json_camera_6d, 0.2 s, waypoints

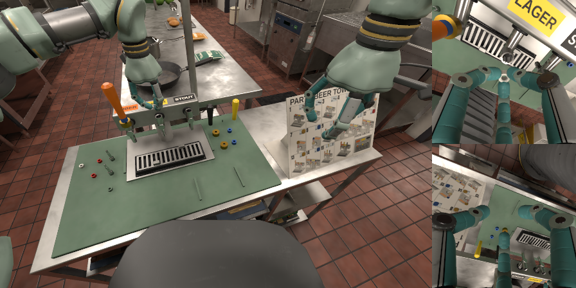R 229 -43 358, 0 67 74, -99 13 -11, 45, tips 0 -31 146, 26 16 146, -26 15 146. L -195 -124 547, 0 68 74, 20 -72 66, 11, tips 0 13 146, 11 -7 145, -12 -7 145. Base. Head 0 48. Camera 1383, 0 -67 -75
{"right": {"position": [0.229, -0.043, 0.358], "rotation": [0.171, 0.733, -0.659, -0.985, 0.128, -0.113], "gripper": 0.045, "thumb": [0.000, -0.031, 0.146], "index": [0.026, 0.016, 0.146], "middle": [-0.026, 0.015, 0.146]}, "left": {"position": [-0.195, -0.124, 0.547], "rotation": [-0.979, -0.150, 0.139, 0.205, -0.721, 0.662], "gripper": 0.011, "thumb": [0.000, 0.013, 0.146], "index": [0.011, -0.007, 0.145], "middle": [-0.012, -0.007, 0.145]}, "base": [0.000, 0.000, 0.000], "head": [0.001, 0.836]}

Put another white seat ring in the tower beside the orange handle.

{"right": {"position": [0.229, -0.043, 0.358], "rotation": [0.171, 0.733, -0.659, -0.985, 0.128, -0.113], "gripper": 0.045, "thumb": [0.000, -0.030, 0.146], "index": [0.026, 0.016, 0.146], "middle": [-0.026, 0.015, 0.146]}, "left": {"position": [-0.194, -0.118, 0.568], "rotation": [-0.978, -0.155, 0.140, 0.209, -0.726, 0.655], "gripper": 0.000, "thumb": [0.000, 0.008, 0.144], "index": [0.005, -0.003, 0.142], "middle": [-0.006, -0.004, 0.142]}, "base": [0.000, 0.000, 0.000], "head": [0.001, 0.836]}
